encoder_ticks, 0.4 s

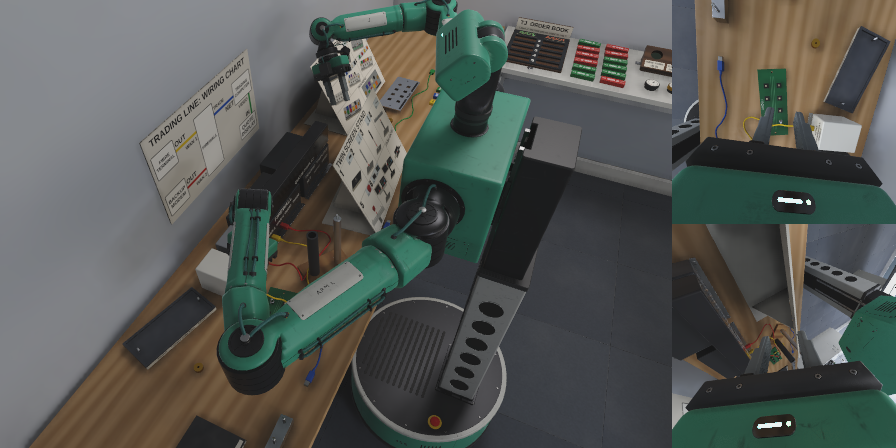R joints 104 60 -105 98 -44 95 -52, 498 -299 319, -49 42 -76, -86 -9 50, 40. L joints 88 67 -92 129 78 -100 148, 445 349 226, 1 27 -96, 100 -6 0, 30. Torso joints 676. Base. Camera -30 889 1192, 28 -60 -75, -91 -41 -1
3236,2736,850,3159,1542,3130,1456,40,3050,2813,998,3521,2939,905,3736,30,676,0,0,2048

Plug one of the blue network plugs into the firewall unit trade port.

3237,2738,851,3163,1542,3130,1458,40,3050,2819,1000,3523,2942,908,3734,30,676,-84,2,2048
